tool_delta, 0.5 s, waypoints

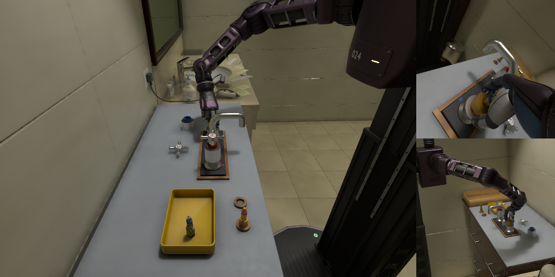R 5 411 754, -1 100 0, 23 0 -97, 47, tips 12 9 105, 20 69 106, 6 69 105, -8 34 51, -18 33 46. Base. Camera 1321, -2 54 84, 100 3 0

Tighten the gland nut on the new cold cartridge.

R500501501499501373499t500501500i500501500m500501500r500500504l500499503 B500500500
